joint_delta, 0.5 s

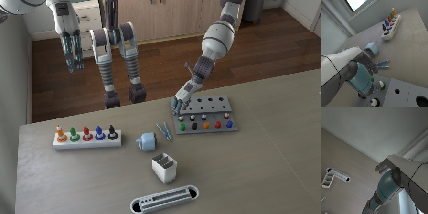R joints 100 55 -58 100 -115 96 -134, 731 -338 1368, 0 0 -100, 99 -17 0, 119, tips 21 -14 152, 30 130 154, 6 130 155. L joints 79 51 -97 99 86 -29 -22, 633 126 834, 2 -7 -100, -44 90 -8, 31, tips 22 -32 153, 33 -84 154, 9 -84 154. Torso joints 543. Camera 1579 -429 1932, -64 30 -70, 41 91 1

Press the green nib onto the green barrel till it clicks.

L492497500490504504488499t500500500i500501500m500502500
